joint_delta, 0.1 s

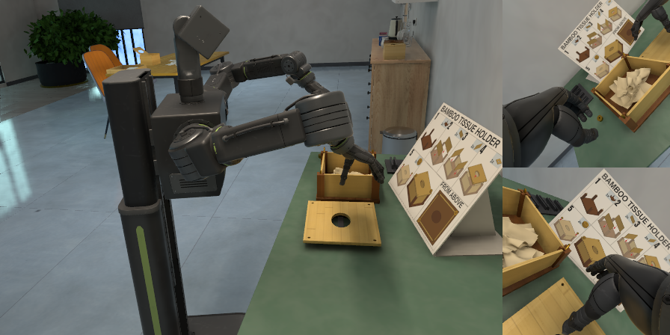R joints 113 29 -113 120 61 -69 96, 492 -42 112, 3 1 -100, 100 6 3, 81, tips 13 -11 103, 18 87 105, 3 90 105, -11 90 102, -23 86 87. L joints -25 99 42 121 96 -64 16, 448 309 205, 0 -1 -100, -92 39 0, 20, tips 12 -23 104, 18 -55 106, 3 -56 106, -11 -56 102, -23 -58 92. Torso joints 596. Base. Camera 191 -1106 592, 0 93 -37, 100 -3 -6

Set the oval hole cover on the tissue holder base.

R516540419544461476621500t500500501i500502500m500500500r500499500l500502499 L500501500500500499500500t500500501i500500500m500500500l500500500 B500500500
